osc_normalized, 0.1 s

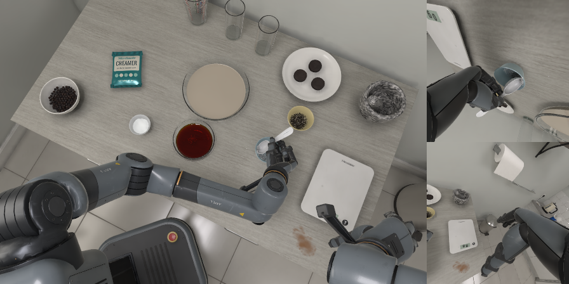R 619 3 406, 0 0 -100, 100 0 0, 96, tips 17 -13 122, 29 106 123, 6 107 125, -18 107 121. L 600 276 89, 21 94 -29, -62 35 70, 0, tips 17 -40 123, 24 -56 124, 6 -54 123, -14 -43 57. Camera 364 108 1053, 6 23 -97, 95 -32 -1

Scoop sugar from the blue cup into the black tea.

[0.000, 0.000, 0.000, 0.000, 0.000, 0.000, -1.00, 0.000, 0.000, 0.000, 0.000, 0.000, 0.000, 0.000, 0.000, 0.000, 0.000, 0.000, 0.000, 0.020, -0.014, 0.006, 0.033, 0.056, -0.017, 1.00, 0.000, 0.000, 0.000, 0.000, 0.000, 0.000, 0.000, 0.000, 0.000, 0.000, 0.000, 0.000]
